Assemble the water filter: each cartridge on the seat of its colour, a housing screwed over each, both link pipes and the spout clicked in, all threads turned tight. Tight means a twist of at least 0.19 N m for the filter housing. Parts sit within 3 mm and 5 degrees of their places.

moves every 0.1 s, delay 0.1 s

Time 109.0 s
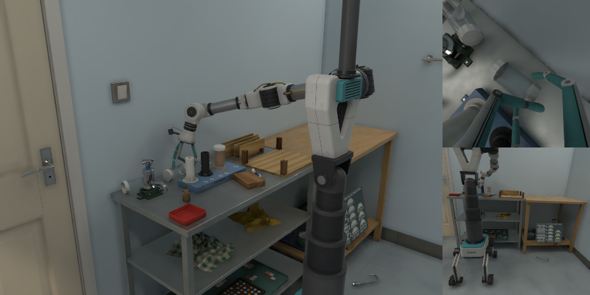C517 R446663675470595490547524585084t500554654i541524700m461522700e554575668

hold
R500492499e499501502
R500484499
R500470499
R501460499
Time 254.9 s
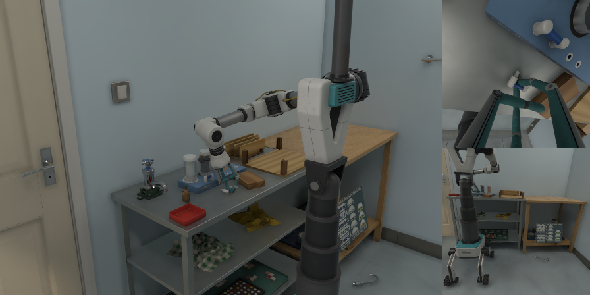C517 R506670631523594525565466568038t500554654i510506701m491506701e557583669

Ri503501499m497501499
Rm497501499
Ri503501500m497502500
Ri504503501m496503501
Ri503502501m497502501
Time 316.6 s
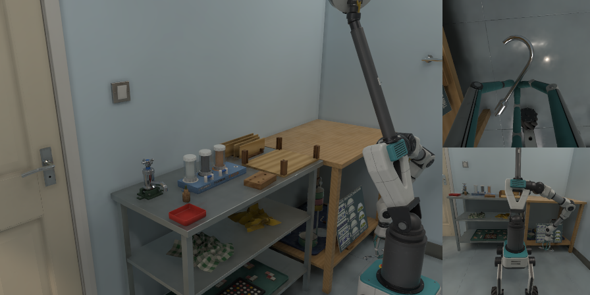C517 R726824742499600501524501403005t500488699i505506697m495506698e769671742

R499468500e508476490
R500470499e507477490
R500471499500500500500e506478490
R500470499e506478490
R500472499e505479490
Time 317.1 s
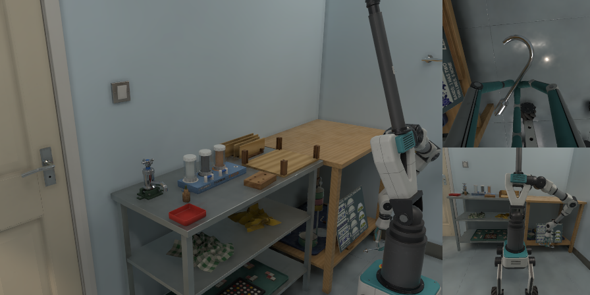C517 R725811742499600502524502403005t500488699i505506697m495506698e772661738

R499471499e505479491
R500473498e504479491
R500471499e505478491
R500472499e504478491
R500470499e504477491
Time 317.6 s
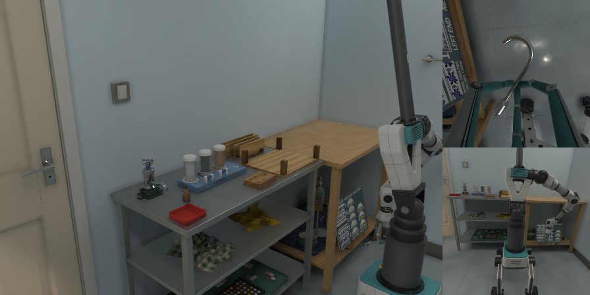C517 R725800743499600502524502403005t500488699i505506697m495506698e774651735

R501470498e504476492
R501470498e504477492
R501470498e504477493
R500473499e503479492
R500472499e503478493
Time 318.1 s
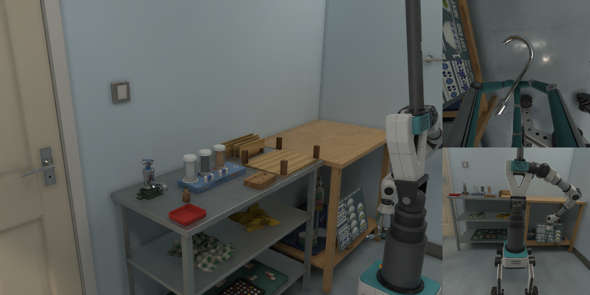C517 R726788742499600502524502403005t500488699i505506697m495506698e776641732

R500473498e503478493
R501471498e503477494
R501472498e503478494
R501473499e502478494
R501473498e502478494
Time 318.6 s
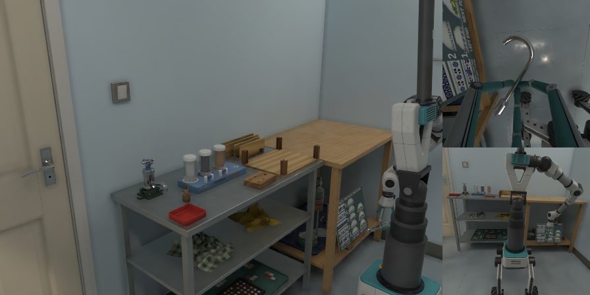C517 R726777742499600502524502403005t500488699i505506697m495506698e778632729

R501472498e502477494
R501470498499500499500e502476494
R501470498e502476495
R500472498e501478495
R500473498e501478495
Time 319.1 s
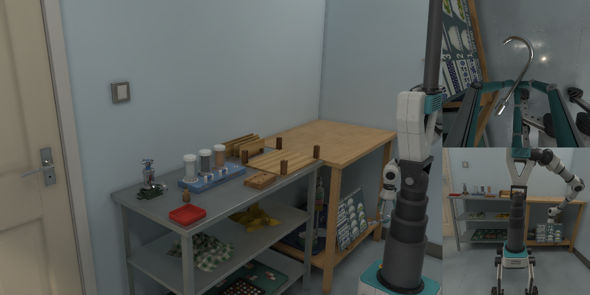C517 R726766742500600501524501403005t500488699i505506697m495506698e779622727

R500473498e501477495
R501471499e502475495
R501471498e502475495
R501472498e501476495
R500475498e500478495
